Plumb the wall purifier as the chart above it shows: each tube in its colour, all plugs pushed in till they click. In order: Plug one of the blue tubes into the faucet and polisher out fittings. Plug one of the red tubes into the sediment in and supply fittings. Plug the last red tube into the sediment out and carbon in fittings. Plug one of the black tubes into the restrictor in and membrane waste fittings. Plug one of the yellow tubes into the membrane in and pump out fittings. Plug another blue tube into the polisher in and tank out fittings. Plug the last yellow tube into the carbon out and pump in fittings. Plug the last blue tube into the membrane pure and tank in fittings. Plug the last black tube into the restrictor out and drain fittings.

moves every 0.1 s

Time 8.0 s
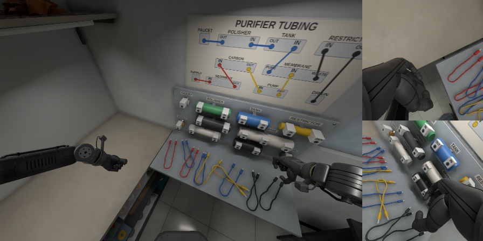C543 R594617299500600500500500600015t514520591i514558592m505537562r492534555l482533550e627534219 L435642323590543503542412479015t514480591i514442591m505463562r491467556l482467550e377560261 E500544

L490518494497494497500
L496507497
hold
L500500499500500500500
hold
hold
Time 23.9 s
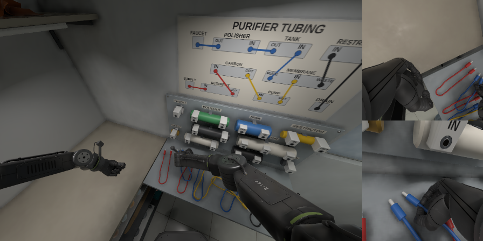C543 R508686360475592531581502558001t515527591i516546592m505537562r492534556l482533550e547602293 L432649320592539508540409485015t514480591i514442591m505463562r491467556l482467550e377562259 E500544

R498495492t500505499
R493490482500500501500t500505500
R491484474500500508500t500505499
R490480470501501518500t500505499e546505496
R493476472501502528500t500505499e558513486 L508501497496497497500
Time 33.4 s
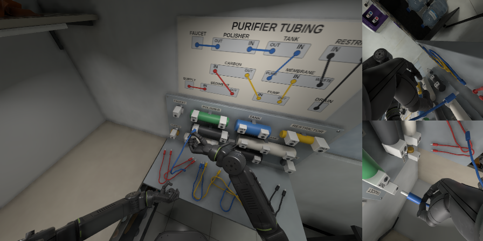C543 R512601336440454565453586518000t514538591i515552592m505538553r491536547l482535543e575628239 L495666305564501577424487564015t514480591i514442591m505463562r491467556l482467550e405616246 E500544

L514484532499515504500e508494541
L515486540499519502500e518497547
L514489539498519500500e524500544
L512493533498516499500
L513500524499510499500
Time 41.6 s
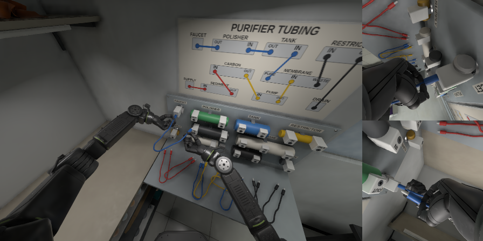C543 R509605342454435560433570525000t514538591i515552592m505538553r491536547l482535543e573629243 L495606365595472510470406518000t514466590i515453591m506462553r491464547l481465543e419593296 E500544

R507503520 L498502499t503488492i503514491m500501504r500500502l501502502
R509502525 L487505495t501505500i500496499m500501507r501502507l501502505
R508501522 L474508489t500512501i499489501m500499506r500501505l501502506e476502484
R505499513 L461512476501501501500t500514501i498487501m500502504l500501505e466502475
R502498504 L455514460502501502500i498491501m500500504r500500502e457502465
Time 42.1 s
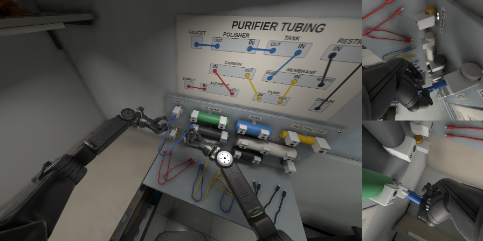C544 R511605347454435561433570524000t514538591i515552592m505538553r491536547l482535543e572628244 L487608359595472511471406518011t514477591i515444592m506463560r491466553l482467549e410593287 E500544

L456520450505501506500t500503500i500497500
L459527448507501510500i500501500
L462533449509502512500i500501500r500500501
L465535451509502513500
L469532456509502512500
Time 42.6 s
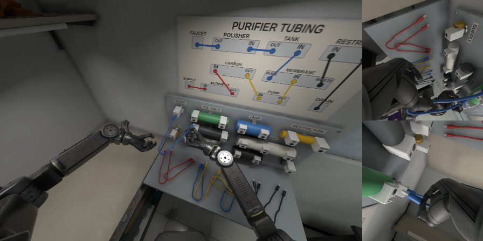C543 R511605348454435560433570524000t514538591i515552592m505538553r491536547l482535543e572628245 L471620340598483508483402509015t514480591i514442592m506463563r492466555l482467550e393593270 E500544

L474525463507502510500
L483516475505501507500
hold
hold
hold
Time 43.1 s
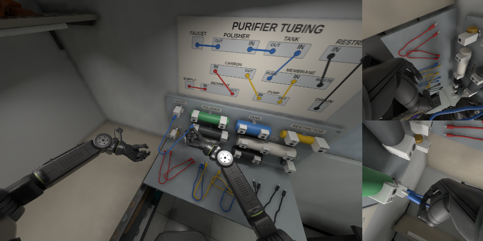C543 R511605348454435560433570524000t514538591i515552592m505538553r491536547l482535543e572628245 L464627331600492506492400502015t514480591i514442592m506463563r492466555l482467550e387590261 E500544

hold
hold
hold
R502497501503495499500
R503495504505491498500
R504495506505490498500
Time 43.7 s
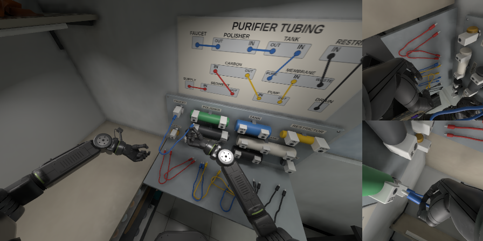C543 R511605348452435559433570524000t514538591i515552592m505538553r491536547l482535543e573628247 L464627331600492506492400502015t514480591i514442592m506463563r492466555l482467550e387590261 E500544

R503495506504492499500
R503496505503495500500
R503497505
R503498505
R503499505
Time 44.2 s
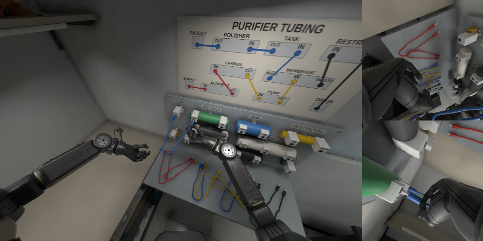C543 R512603350446433551432570521000t514538591i515552592m505538553r491536547l482535543e573627251 L464627331600492506492400503015t514480591i514442592m506463563r492466555l482467550e387590261 E500544

R503499504
hold
hold
hold
hold
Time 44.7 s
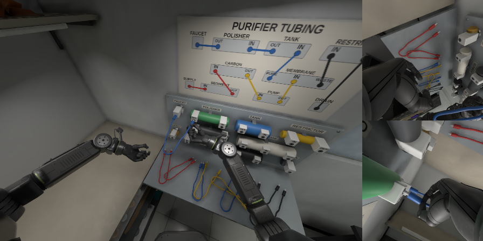C543 R513603352446433551432570521000t514538591i515552592m505538553r491536547l482535543e573626253 L464627331600492506492400503015t514480591i514442592m506463563r492466555l482467550e387590262 E500544

R503501500497501501500
R505502500494503501500
R506502502491505499500
R506500506489507497500
R505499509487509494500
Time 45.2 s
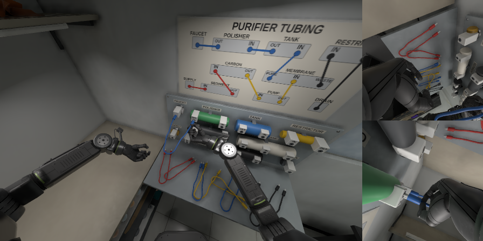C543 R514604353448439560434573517000t514539591i515552592m505538553r491536547l482535543e576626253 L464627331600492506492400502015t514480591i514442592m506463563r492466555l482467550e387590262 E500544

R505498510487510494500
R506498510494507500500e502498505
R508499511501502506500
R508499512502499502500
R508500512500499496500
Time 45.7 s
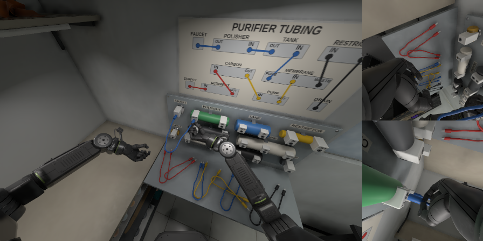C543 R515604356451443566435575516000t514540589i515554590m505538553r491536547l482535543e580624256 L464627332600492506492400502015t514480591i514442592m506463563r492466555l482467550e388590264 E500544

R507501513500500498500i507469478e508494510
R507502513502501505500t507524476e497500505
R505502510503501507500e492503501
Re493502502
hold
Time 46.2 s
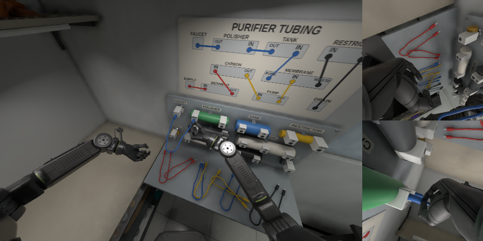C543 R515604357452441565433572517000t514541589i515554590m505538553r491536547l482535543e580624257 L464626332600492506492400502015t514480591i514442592m506463563r492466555l482467550e388590264 E500544

hold
R505501510500501501500
hold
hold
hold
R502500504t507521480i507471481r500500501 L503512509505500506500
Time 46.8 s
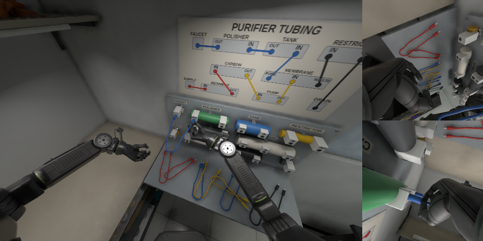C543 R515604357453440565432572517000t514541589i515554590m505538553r491536547l482535543e580624257 L464627332600492506492400502015t514480591i514442592m506463563r492466555l482467550e388590264 E500544

R501501497t503507492i503482492m500499504r500498502l501499502 L504523514510499513500
R505508488t501489501i500498500m500498507r500498505l501499504 L505535519516498520500
R511515477501500499500t500481501i499505501m500500505r500499507l501498506 L505540520518498525500
R514519461502498497500t500481501i498508501m500500505r500500507 L505541518520497528500
R515519449502495493500t500488501m500500504r500500504 L505539516520497529500
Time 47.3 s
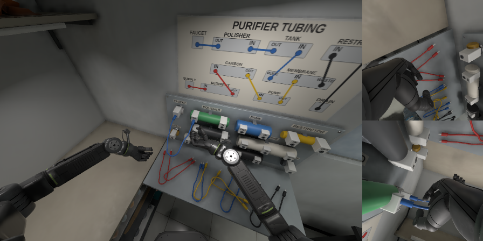C544 R517608349453441565433572517010t514524590i514556591m505537559r492534554l483533549e581625246 L465641336598517508518403483015t514480591i514442592m506463563r492466555l482467550e390592264 E500544

R518517449503490486500t500496500i500502500l500500501 L505539515519497530500
R524515455504484479500l500500501 L505538516518497531500
R529513462505481474500t500501500 L506538517517497532500
R531512464505479472500 L507536517517496532500
R532511464505478471500 L508534516516496532500e531523515
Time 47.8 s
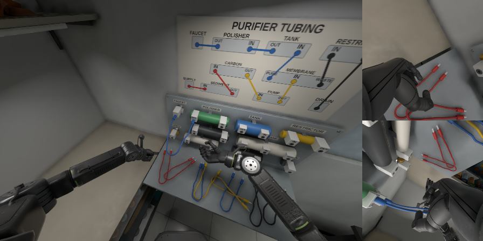C543 R527615330423458548456589509014t514520591i514559591m505536562r492534555l482533550e598617237 L466660345580556521560430461015t514480591i514442592m506463563r492466555l482467550e397597270 E500544

R531511463505478471500 L508532515516495532500e536524515
R531510464505478470500 L508531514515495533500e540524515
R530510464505478470500 L509530513515495533500e545525515
R530511465505478470500 L510528512514495533500e550524515
R529511465505478471500 L511526512514495532500e553522514
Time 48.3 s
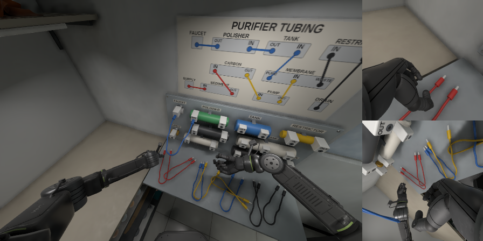C543 R538621314402492519494600507014t514520591i514559591m505536562r492534555l482533550e615601236 L469673351547579539585472455015t514480591i514442592m506463563r492466555l482467550e412607276 E500544

R528510465505478471500 L510522510512495529500e551518512
R527510465505478471500 L508517507510496524500e545514510
R524508468504480474500 L505510504507497516500
R519507474503484478500
R512504483502490486500
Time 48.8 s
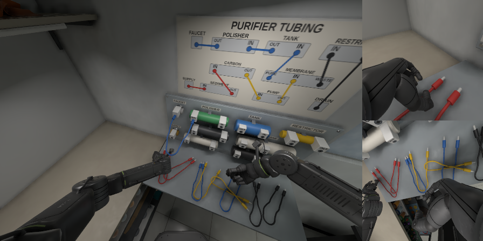C543 R548626301404527494526595516014t514520591i514559591m505536562r492534555l482533550e624584236 L470679354524584549590500457015t514480591i514442592m506463563r492466555l482467550e427612280 E500544

hold
hold
R500499498500499499500
hold
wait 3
R497500498 L498499499
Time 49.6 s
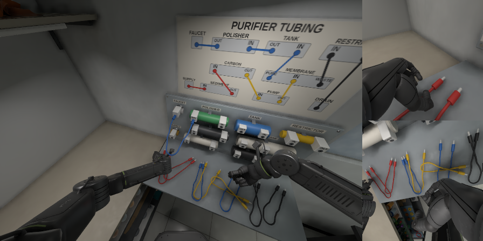C543 R549626300405531491529594517014t514520591i514559591m505536562r492534555l482533550e625582236 L470679354523584549590500457015t514480591i514442592m506463563r492466555l482467550e428612280 E500544

hold
hold
hold
hold
L501506505500499500500
L504512510
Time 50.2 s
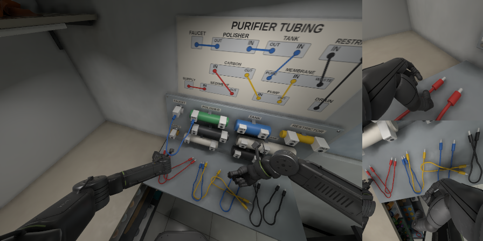C543 R549626300405531491529594517014t514520591i514559591m505536562r492534555l482533550e625582237 L470680355523584549590501457015t514480591i514442592m506463563r492466555l482467550e429612280 E500544

L505516511499499499500
L504515509
L502514505
L501512503
L500509501
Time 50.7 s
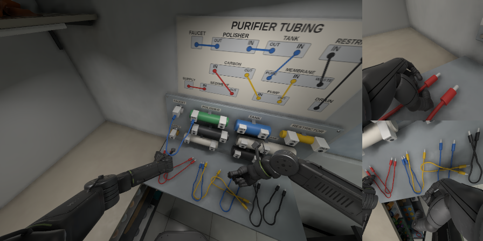C543 R549627300405531491529594517014t514520591i514559591m505536562r492534555l482533550e625582236 L472686358523584549591499458015t514480591i514442592m506463563r492466555l482467550e436613281 E500544

L500504500
hold
hold
L499500498t500498500i500503500
L498500498t500496500i501505500
L498500498
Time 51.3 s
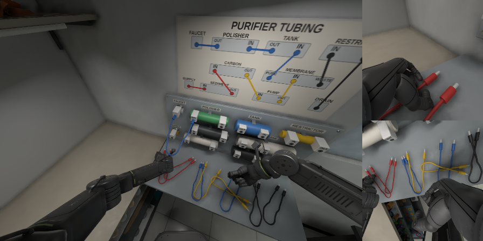C543 R549627300405531491529594517014t514520591i514559591m505536562r492534555l482533550e625582237 L472687358523584549591499458012t515478591i514444591m506463563r492466555l482467550e437614281 E500544

Lt500496500i501505500
Li500505500
Li500505500
Lt499497500i500505500
Li500505500
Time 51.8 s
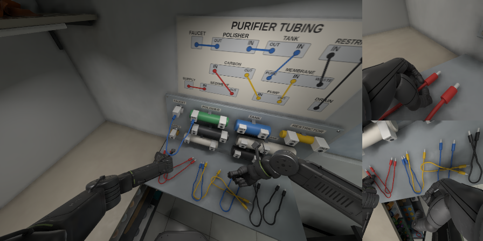C543 R549627300405531491529594517014t514520591i514559591m505536562r492534555l482533550e625582237 L472687358523584549591499458004t515474591i515452592m506463563r492466555l482467550e437614281 E500544

Lt500497500i501505500
L499498499t500496500i501505500
L499485500499501499500t500496500i501505499
L498470501498503497500t500495499i501505498e476490505
L495454501493509491500t500494499i501506498e455480505
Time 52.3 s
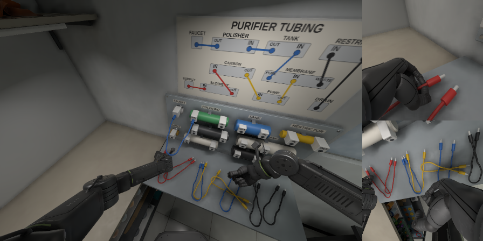C543 R549627300405531491529594517014t514520591i514559591m505536562r492534555l482533550e625582237 L472685358524584548591499457000t515472592i516456593m506463563r492466555l482467550e433613281 E500544

L491444499488515485500t500493496i501507495m500500499e440471504
L489435495484520480500t502481488i503518486m500500497r500500498l500500498e433464502
R498500498500501500500 L489430492483522479500t505472477i506524474l501500498e436460500
R496505496496507504500 L492427488484521479500t505470475i507526472m500500497r500500498e444458499
R494511493491513509500 L495427485484520480500m500500497r500500498l501499498
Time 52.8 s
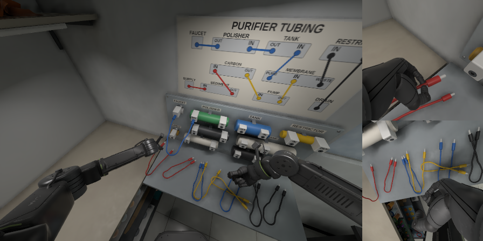C543 R549627299405531491529594517014t514520591i514559591m505536562r492534555l482533550e625582236 L469662357550583525576471442000t515470590i516456592m506463560r492466553l482467549e409599282 E500544

R491517489486520514500 L497428481485518481500r500500498
R489521487484524517500 L500429478485517482500m500500497r500500498l500500498
R488523485482526518500 L503430476486515483500t505473476r500500498l500500498
R487523485482527518500 L506431474486514484500m500500497r500500498
R487523485482527518500 L510434471487512485500r500500498l500500498e485474500
